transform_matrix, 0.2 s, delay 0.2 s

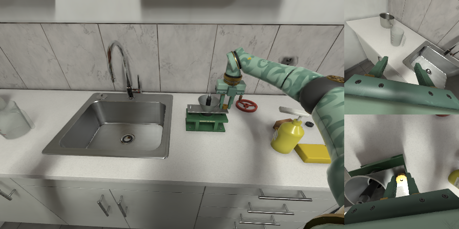R 531 -519 1004, 0 0 -100, -54 -84 0, 26. L 545 287 1170, 86 7 -50, 9 -100 1, 72. Base. Head -28 38. Camera 138 -40 1400, 70 -37 -62, -46 -89 0
right matrix: 0.839 -0.544 0.004 0.531 -0.544 -0.839 -0.003 -0.519 0.005 0.000 -1.000 1.004; gripper: 0.026
left matrix: 0.495 0.088 0.864 0.545 0.051 -0.996 0.072 0.287 0.867 0.009 -0.498 1.170; gripper: 0.072
base: 0.000 0.000 0.000
head: -0.482 0.665

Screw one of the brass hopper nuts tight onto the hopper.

right matrix: 0.165 -0.986 0.007 0.531 -0.986 -0.165 0.002 -0.519 -0.001 -0.007 -1.000 1.003; gripper: 0.016
left matrix: 0.495 0.088 0.864 0.545 0.051 -0.996 0.072 0.286 0.867 0.009 -0.498 1.170
